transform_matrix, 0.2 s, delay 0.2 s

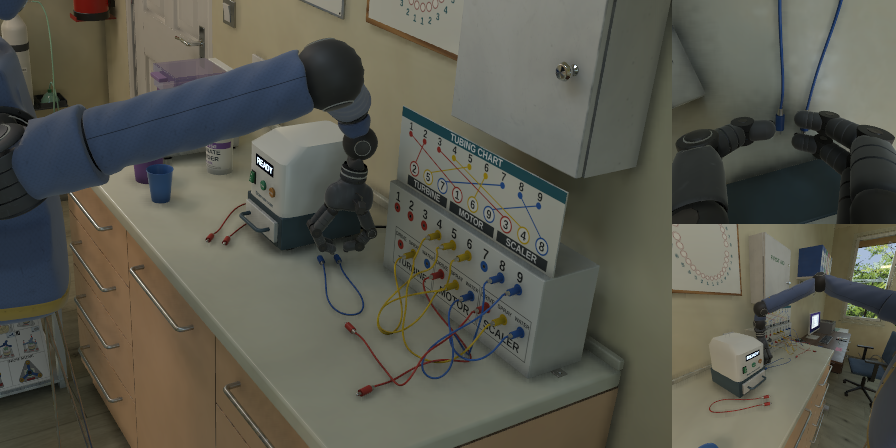R 775 1 934, -13 1 -99, -99 9 13, 20, tips 0 -21 157, 15 21 159, -15 21 159. Base. Camera 79 -1747 1909, 33 84 -44, 94 -34 5
matrix: -0.089 -0.987 -0.132 0.775 -0.996 0.088 0.013 0.001 -0.001 0.133 -0.991 0.934; gripper: 0.020; thumb: 0.000 -0.021 0.157; index: 0.015 0.021 0.159; middle: -0.015 0.021 0.159
base: 0.000 0.000 0.000

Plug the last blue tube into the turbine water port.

matrix: -0.056 -0.993 -0.108 0.776 -0.998 0.055 0.006 -0.013 0.000 0.108 -0.994 0.911; gripper: 0.006; thumb: 0.000 -0.016 0.155; index: 0.015 0.016 0.158; middle: -0.015 0.015 0.158
